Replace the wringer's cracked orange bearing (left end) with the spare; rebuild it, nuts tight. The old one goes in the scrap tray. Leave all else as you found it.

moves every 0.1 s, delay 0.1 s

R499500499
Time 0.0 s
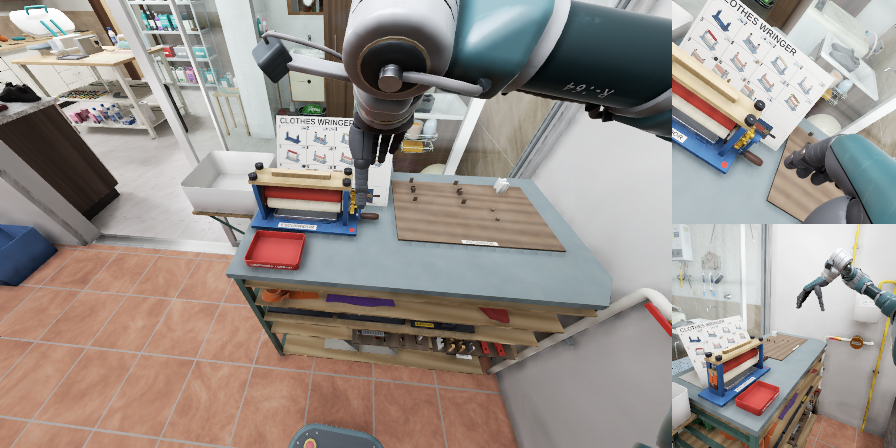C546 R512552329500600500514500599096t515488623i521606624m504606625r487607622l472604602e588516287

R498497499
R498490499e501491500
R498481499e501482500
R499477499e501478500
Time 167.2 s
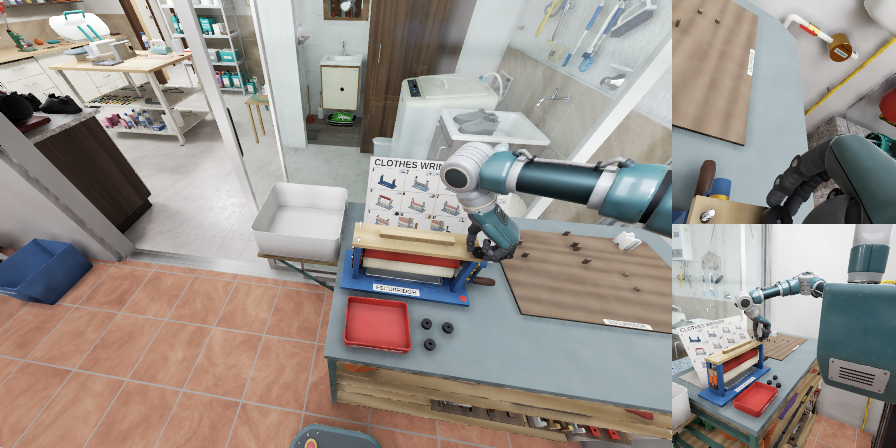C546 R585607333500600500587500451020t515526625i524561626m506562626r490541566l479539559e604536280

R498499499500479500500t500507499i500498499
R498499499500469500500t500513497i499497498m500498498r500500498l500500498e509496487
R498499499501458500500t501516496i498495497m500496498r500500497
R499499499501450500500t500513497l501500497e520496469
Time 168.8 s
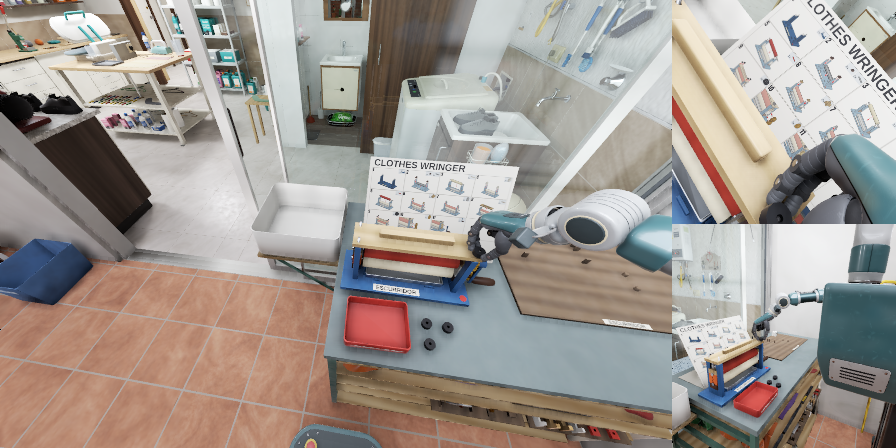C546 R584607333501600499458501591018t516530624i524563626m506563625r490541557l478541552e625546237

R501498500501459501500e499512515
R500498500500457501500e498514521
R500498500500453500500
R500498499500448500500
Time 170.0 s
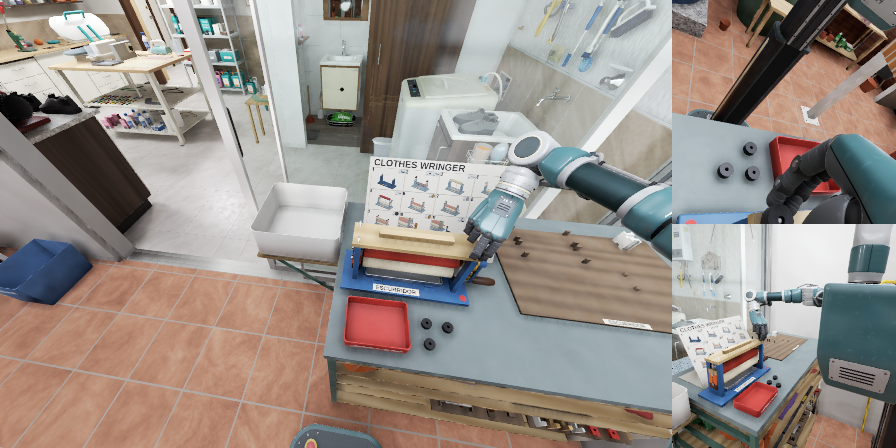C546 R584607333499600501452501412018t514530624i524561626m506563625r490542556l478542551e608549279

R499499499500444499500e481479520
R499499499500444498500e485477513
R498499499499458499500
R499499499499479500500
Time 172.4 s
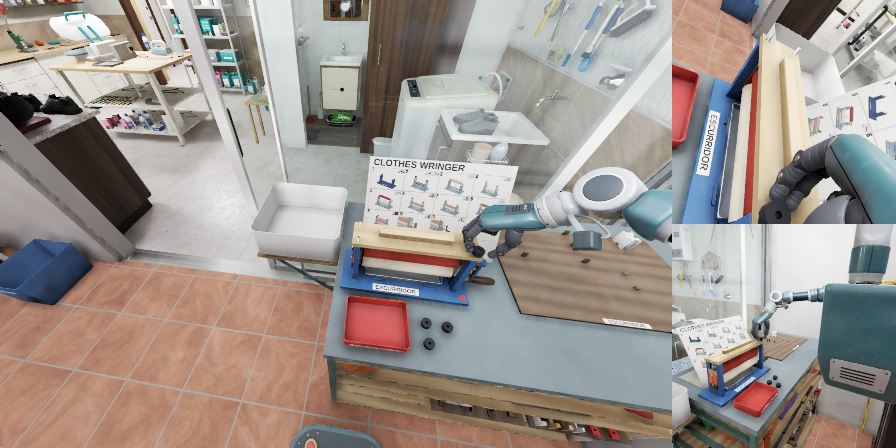C546 R584607334500600499426501567029t514525624i524569626m506568626r490540563l479539558e624546242

R498499499501541500500r500500502
R498499499501539500500t501500500r500500502
R497500499500538500500r500500502
R497500499500539500500e501507500
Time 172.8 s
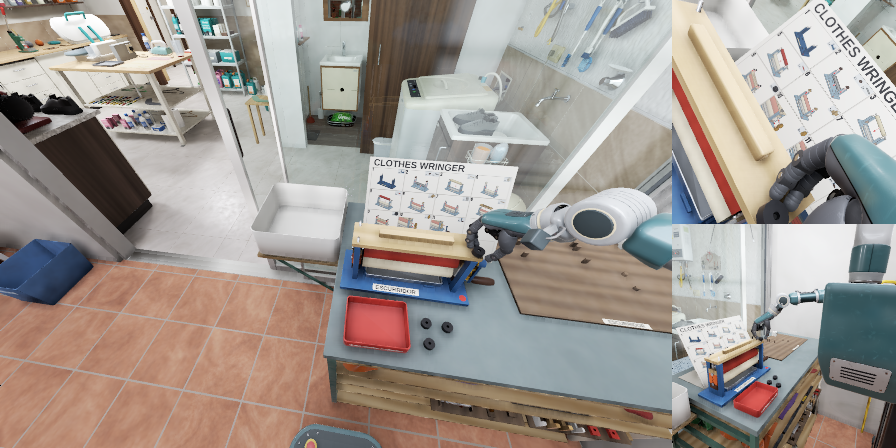C546 R584607334500600500474500596029t515525624i524569626m506568626r490540565l478539559e625547237

R498500499500540500500
R499500499500544500500
R499499500500548500500
R498499500500551500500
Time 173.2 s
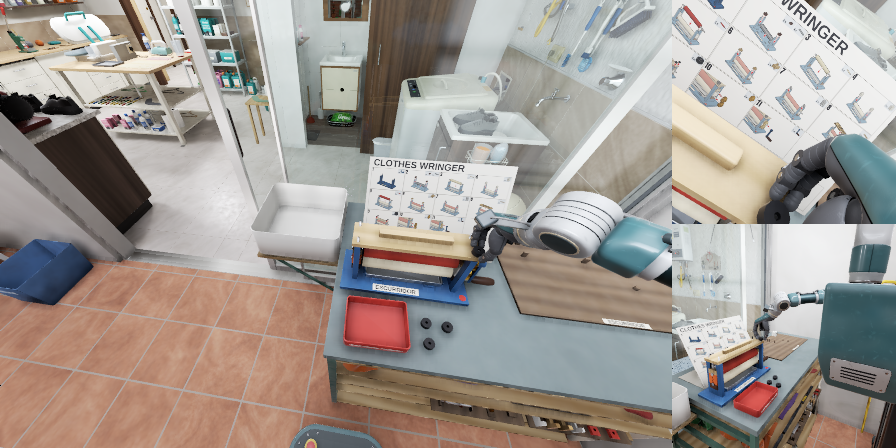C546 R584607334499600500535500594029t515525624i524569626m506568626r490540566l478539559e624547243

R498500500499554500500e487488546
R498500500499555500500
R499500500499556499500
R499500499498556499500e476495549
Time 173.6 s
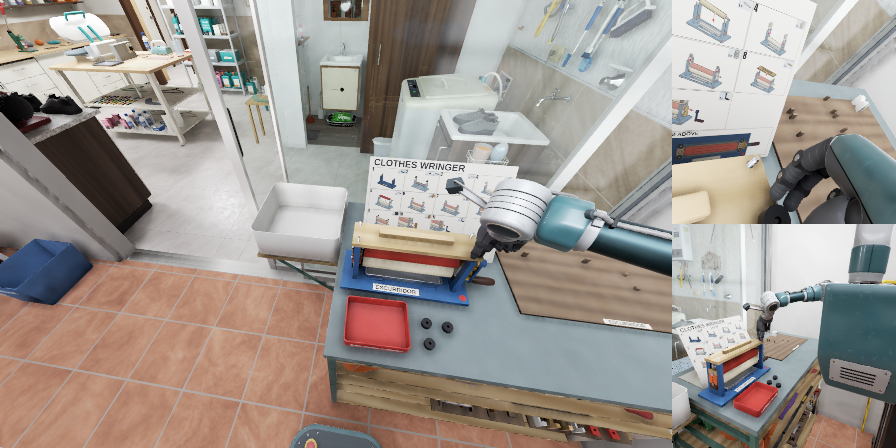C546 R584607334499600501590500543029t515525624i524569626m506568626r490540566l478539560e617544262

R499500498498556500500e475493543
R498500498498556500500e473484538
R498499498498555500500e472479533
R498498499499540500500e479482522
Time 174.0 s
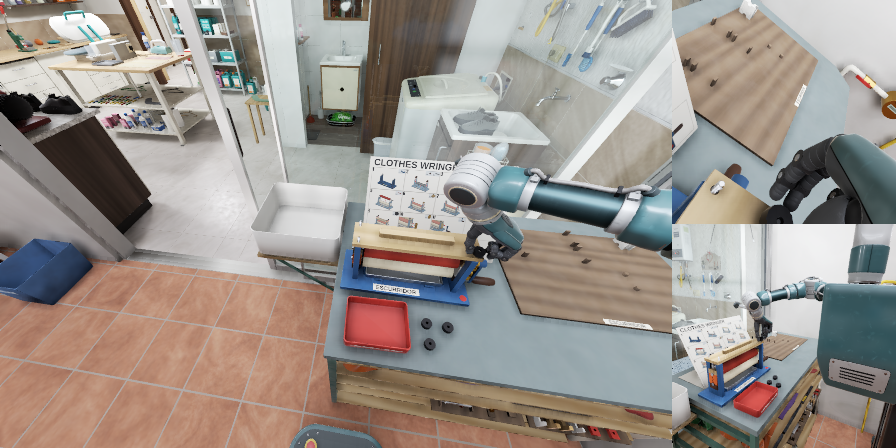C546 R584607333500600501594500467029t515525624i524569626m506568626r490540566l478539559e607538278

R499498499499519500500
R499498498499505500500
R499499498
R498499499500500500500t500501500i500498500m500498500
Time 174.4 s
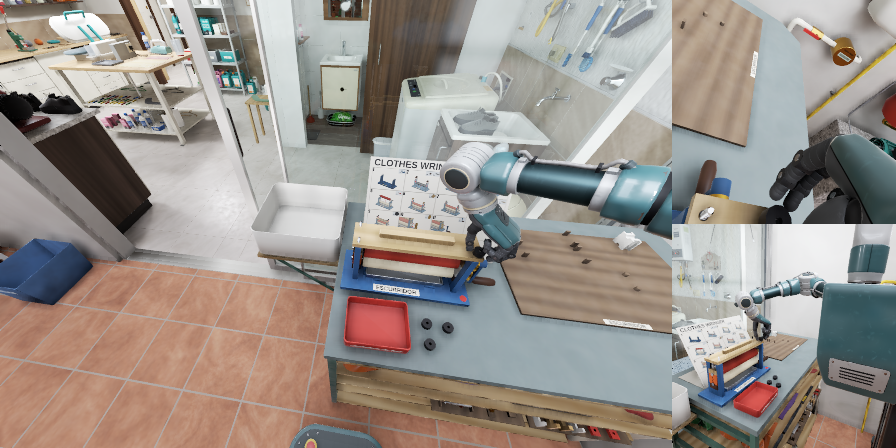C546 R584606333500600500587500451029t515525624i524569626m506568626r490540566l478539559e604536280

Rt500505500i500494500m500494500
R498499499501499500500
R499499499501498500500t500505500i500494500m500494500
R499499499500497500500t500499500i500494500
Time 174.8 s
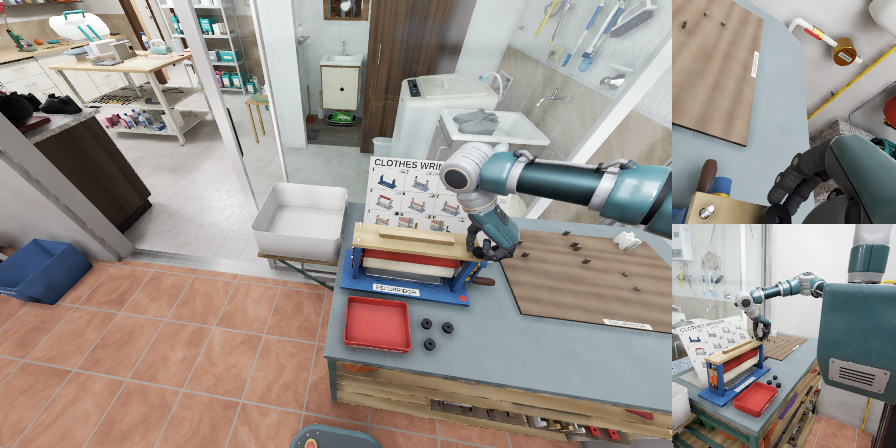C546 R584606333500600501588500452021t515528625i524563626m507563626r490540566l478539559e604536280

R499500499500494500500i500494500m500499500
R498500499500490500500t500504499i500498499m500498499
R498499499500482500500t500510498i499497498m500496498r500500499l501500499
R498499499500473500500t500515497i499495498m500494498r500500497l501500497
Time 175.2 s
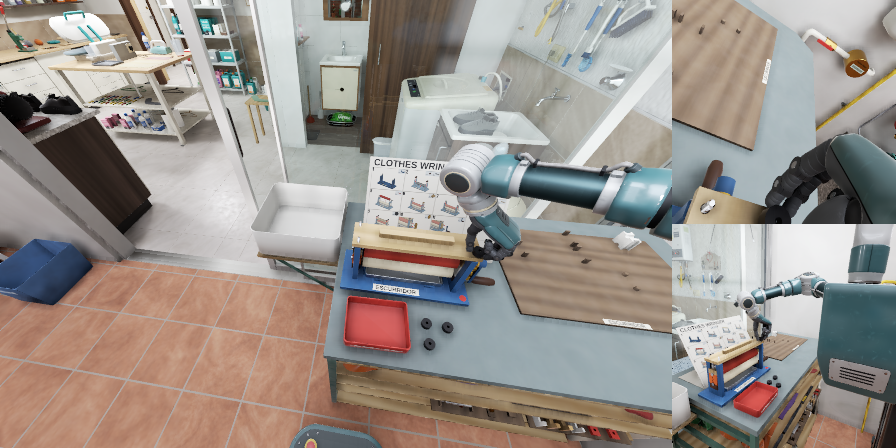C546 R584607333500600500594500466020t516527625i524562626m507562626r490540566l479539559e606536278

R499499499501462499500t500515496i499493498m499493497e514495479
R499499499501452499500r500500497
R499498499501446500500r500500497l501500497e524501461
R500498499501444500500
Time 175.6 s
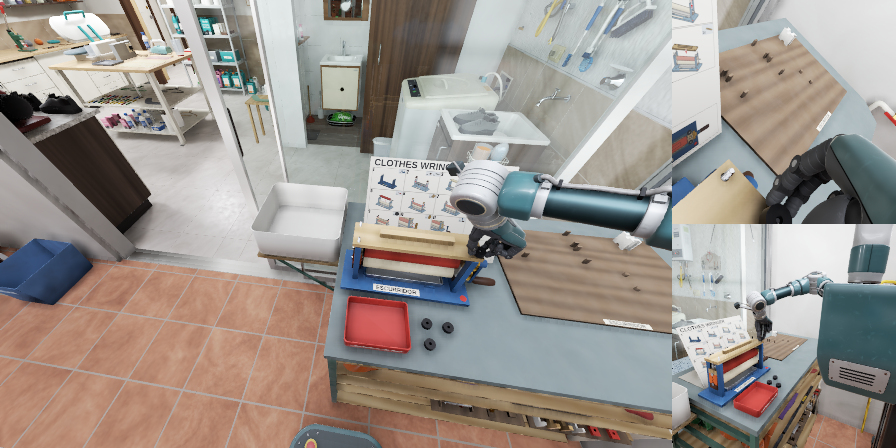C546 R584607334500600500596500529018t516529624i524561626m506562626r490540562l479539556e613535267

R499498498501444500500m500493497r500500497
R499498498501444499500r500500497l500500498
R499498499501446499500
R500498499501449500500
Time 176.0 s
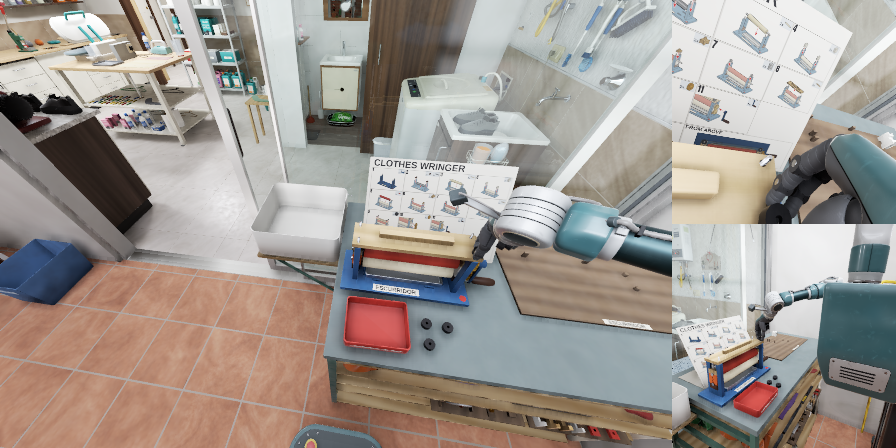C546 R584607334500600500547500588018t516529624i524562626m506562626r490540559l479539553e622542247

R500498499501452500500i498492497r500501498l500501499
R500498498501456500500
R500498498501459501500
R500498499500461501500t499512497r499501499l500501499
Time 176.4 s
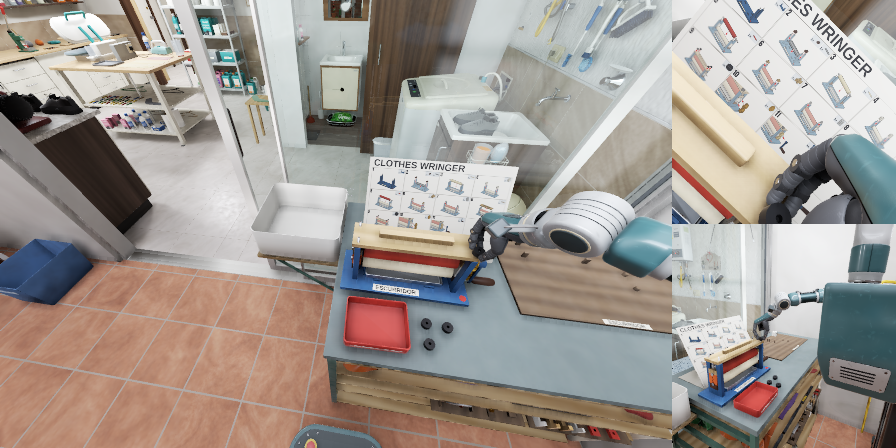C546 R584607333501600500484500599018t516530624i524563626m506562626r491541557l479540552e625547236

R500497499501462501500
R500497499501462500500
R500497500501459500500t498512497r500502499l500501499e499510515
R500498500500456500500
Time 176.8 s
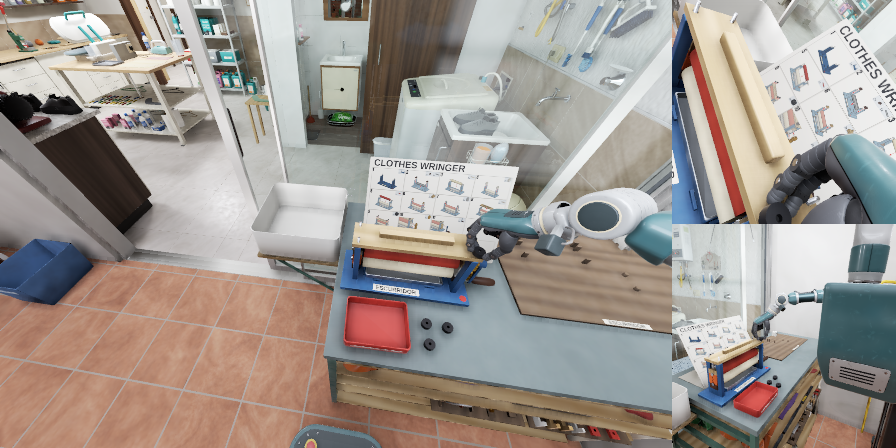C546 R584607333501600501434500575018t516530624i524563626m506562626r490542556l478541551e625548239

R500498499499453501500
R499498499499449501500
R499498499500445501500
R499498499500444500500
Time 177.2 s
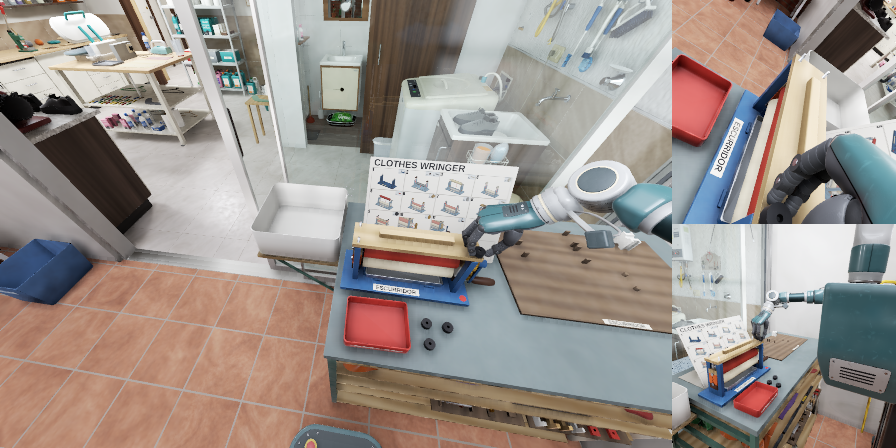C546 R584607333500600501401500513018t515530624i524563626m506563626r490543556l478542551e621550254

R499499499499444500500e478499550
R499499499499444500500e475495549
R499499499499444499500
R499499499499444499500e474496538
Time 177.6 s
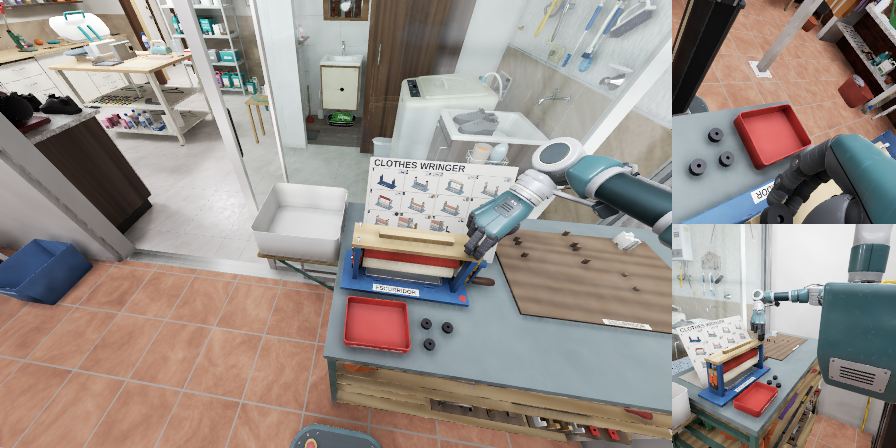C546 R584607333500600502422501438018t515530624i524562625m506563626r490543556l478542551e612550272

R499499499499443499500
R499499499499443499500e478493527
R498499499500444499500e482484519
R498499499500444499500e486479512
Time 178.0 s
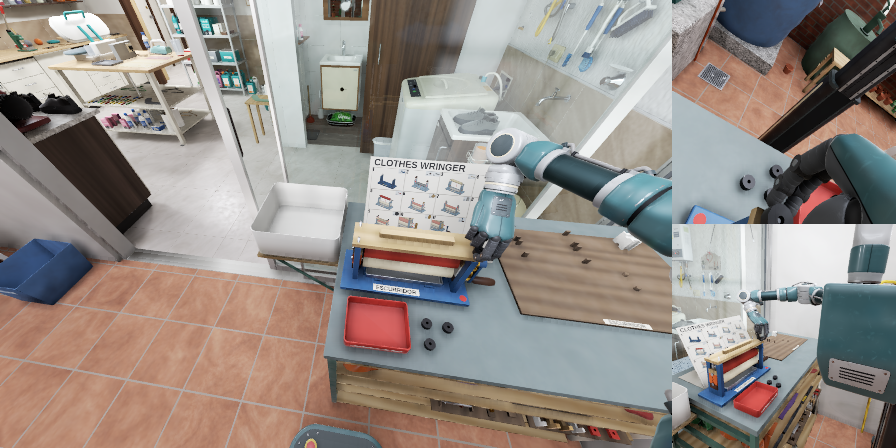C546 R584606333499600501490501400018t514529624i524561625m506563626r490543556l478542551e604545282

R498499498500452499500
R498499499500473499500
hold
hold
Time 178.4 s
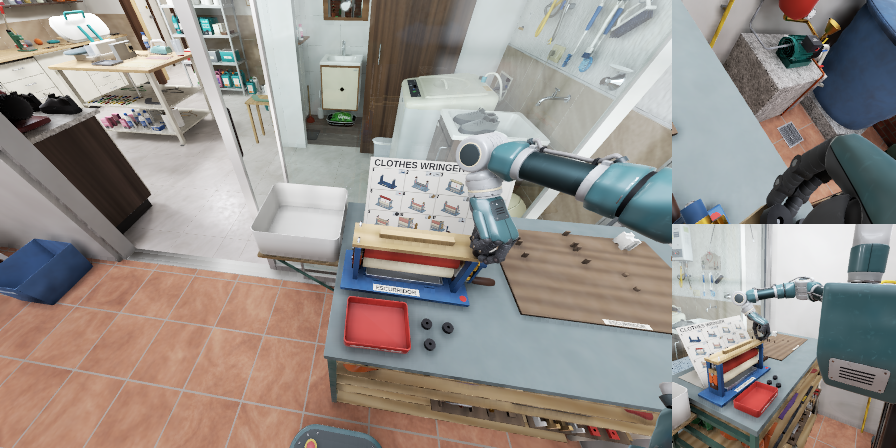C546 R584606333500600501534501406018t514529625i524561625m506562626r490543556l478542551e602542284

hold
Rt501513496
hold
R497499498
hold
R498499499500499500500
hold
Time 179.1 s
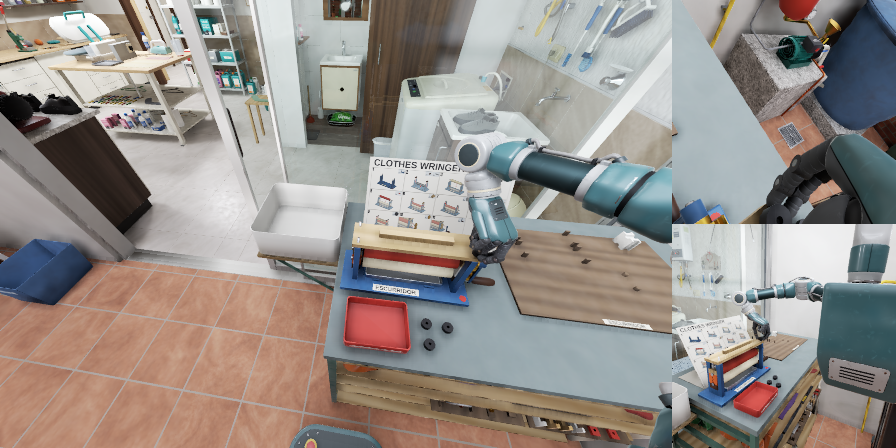C546 R584607333500600501533501406018t515529624i524561625m506562625r490543556l478542551e602542284

hold
R498499499500506500500t501508498i499496499m500496498
R498499499500513500500t500501500i500499500m500499500e498498502
R498499499500523500500t500499500i500501500m500501500
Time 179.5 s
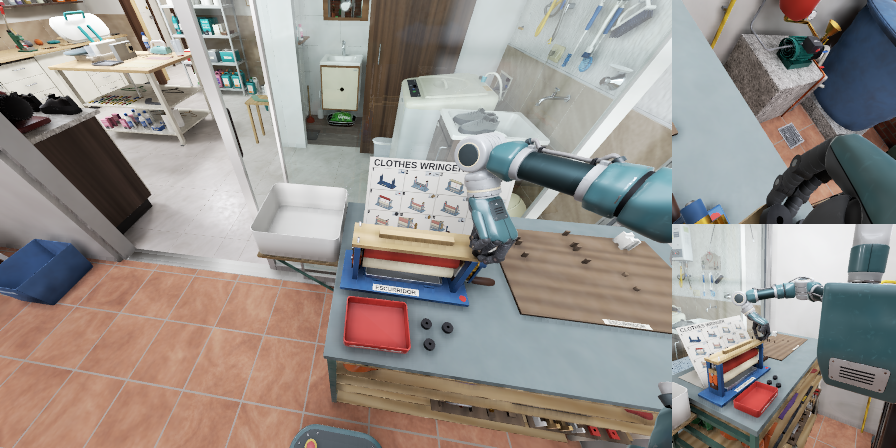C546 R584607333500600501529501404018t515529624i524561625m506562626r490543556l478542551e602542284

R498499499500533500500t500499500i500502500m500501500e501503500
R498500498499543501500t500498500i500502500m500502500
R499499499500550501500t500497500i500502500m500502500e511507489
R500499499500553501500t500496500i500503500m500504500
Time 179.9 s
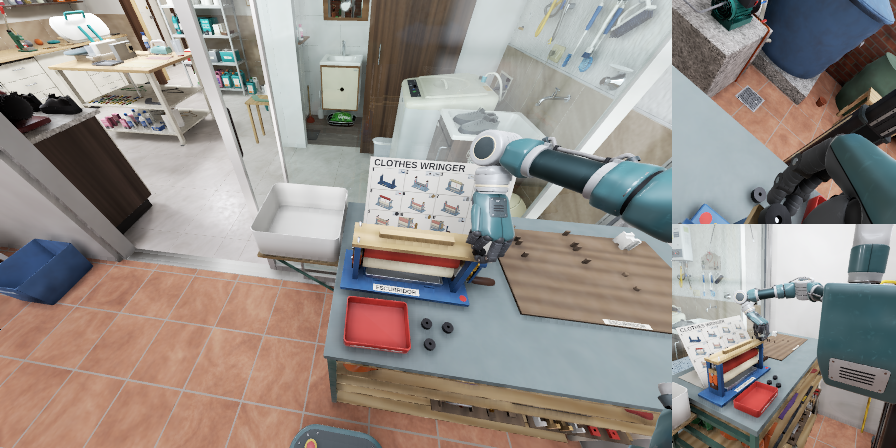C546 R584606333500600500479500402023t515527625i524564626m506564626r490543556l478542551e604543282

R500498499500554500500t500498500i500504500m500504500r500499501l500499501
R499499498500554500500r500499502
R499499498500554501500t501501500r500498506l501498505e524505464
R500499498500554501500r500499504l501499504
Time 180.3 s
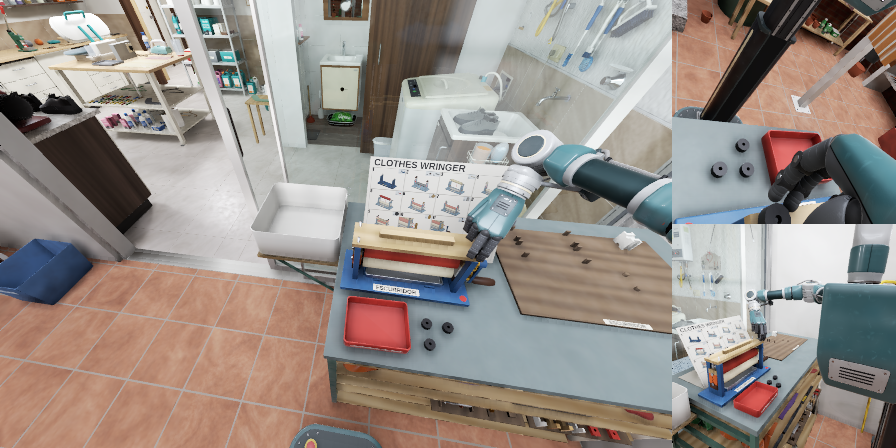C546 R584606333501600500417500445029t514524624i524568626m506569626r490542557l478541552e613546270

R500499499500555500500r500499503
R499499499501555500500m500500499r500498503l501498503e520501454
R499498499501554500500r500498504
R499498498501552500500l500499503
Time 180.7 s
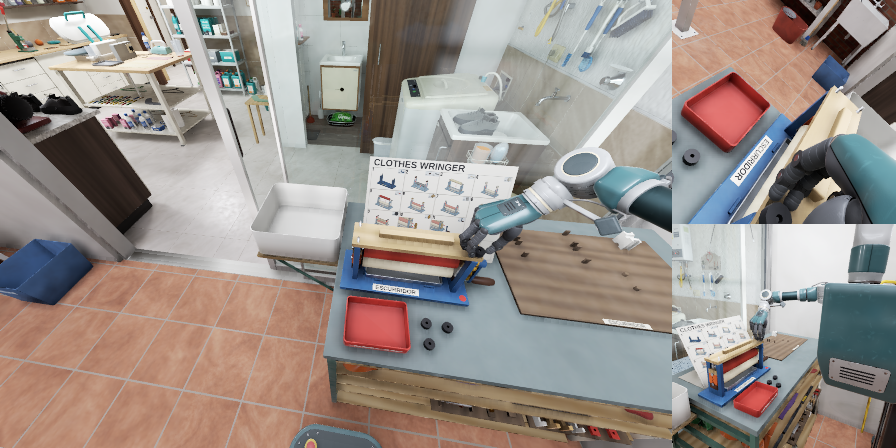C546 R584607334500600499402501519029t515525624i524568626m506569625r490540562l479539556e621546252

R499499498501550500500r500500502
R498499499501545500500
R497499499501541501500r500501501l500501501e504498475
R498499499501539500500r500501501
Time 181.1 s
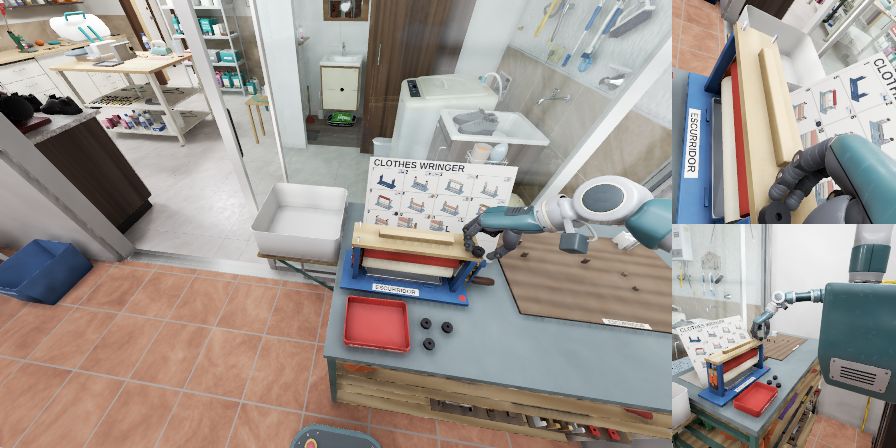C546 R584607334500600500436500577029t515525624i524568626m506569625r490539565l479538559e624547239

R498499499501539500500
R498500499500539500500e502509495
R498500499500539501500
R498500499500542500500
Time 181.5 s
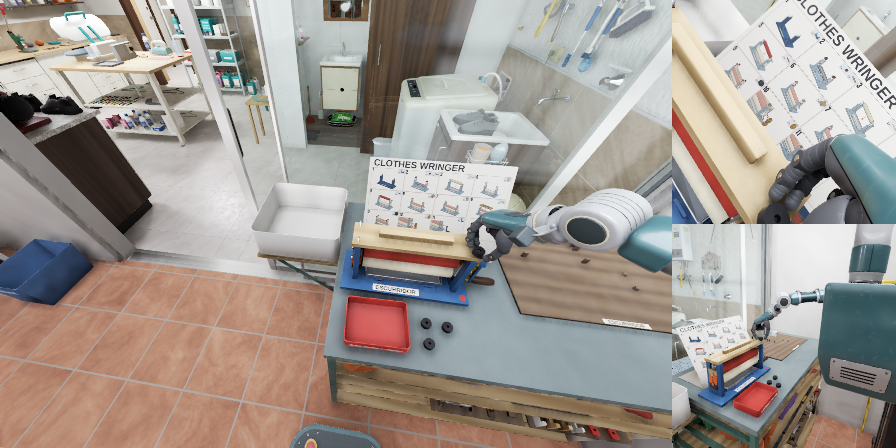C546 R584607334500600500486500599029t515525624i524568626m506569625r490540566l478539559e625549237

R498499500500544500500
R497499500500548500500
R498500499499552500500
R498500499499554500500e484487549
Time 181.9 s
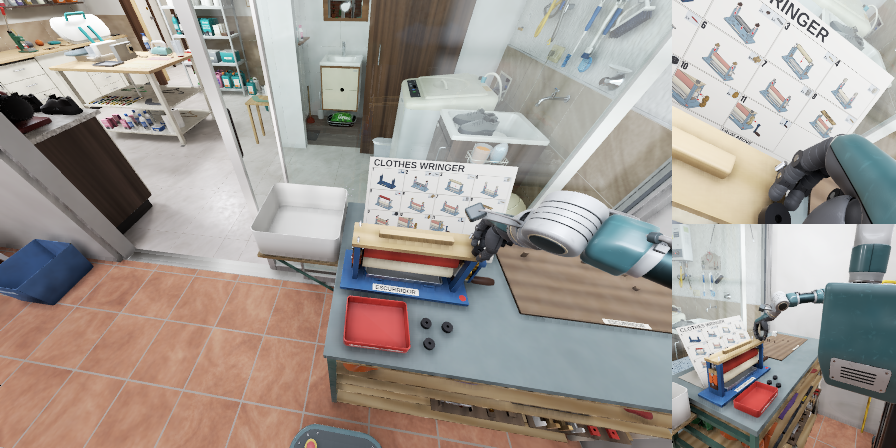C546 R584606334499600501549500587029t515525624i524568626m506569625r490540566l478539559e622546249

R499500500499555500500
R499499500499555500500
R498500498499555500500e477497545
R498500498498554500500e476494540
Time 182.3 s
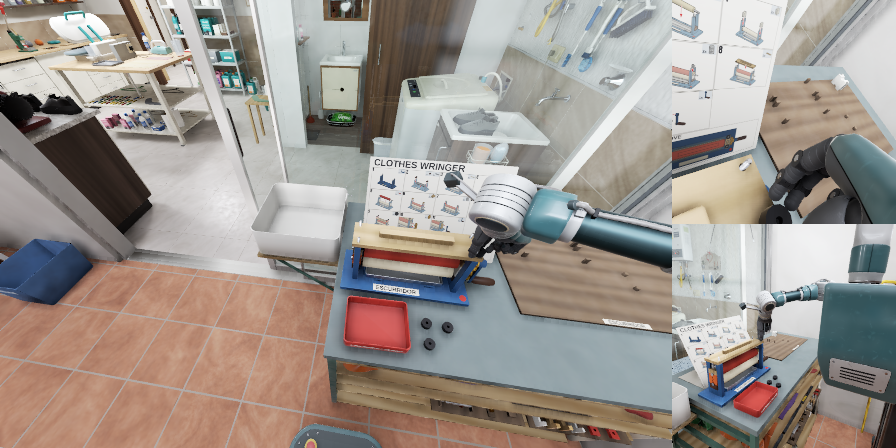C546 R584606334499600502596500528029t515525624i524568626m506569625r490540566l478539559e614543268

R498500498498553500500e473483536
R498499498498537500500e480483523
R499498499499517500500
hold
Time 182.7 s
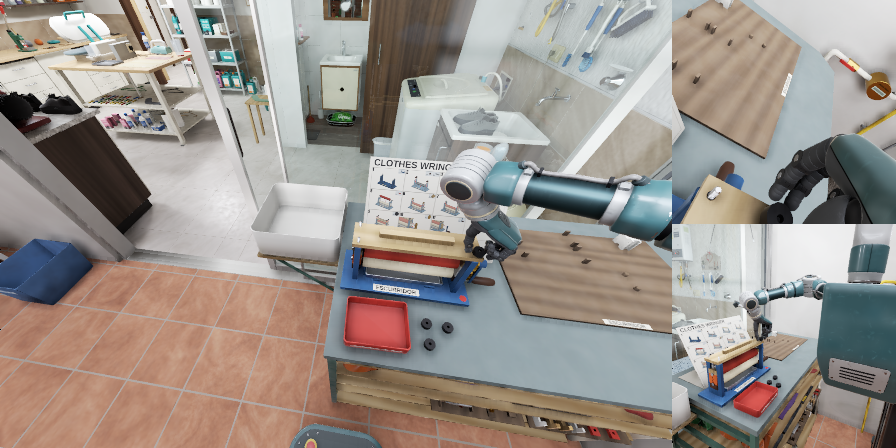C546 R584606333500600501595500468029t515525624i524568626m506569625r490540566l478539559e607537277

hold
hold
hold
Rt500505500i500494500m500496500
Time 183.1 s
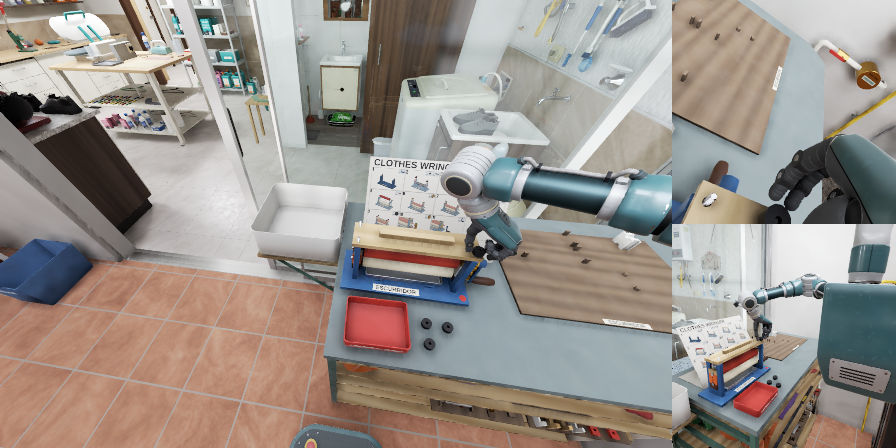C546 R584606333500600501594501467029t515525624i524568626m506569625r490540566l478539559e606538278

R498500499500499499500
R498500499500498499500t500505500i500494500m500496500
R499500500500496500500t499500500i500496500m500496501
R499500500500493500500i499498499m500496500
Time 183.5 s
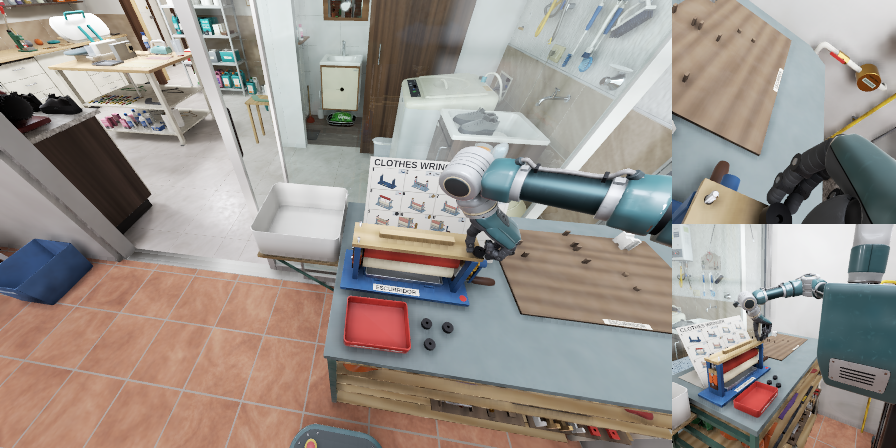C546 R584607334500600500595500469021t515529625i524564626m506565625r490540566l478539559e606538278

R499500499500488500500t500499500m500495500
R498499499500479500500t501506499i499496499m500499499
R498499500500470500500t501511498i499493499m500498499r500500498l501500498e511496483
R498499500500459500500t501514496i499491498m500497498r500500497
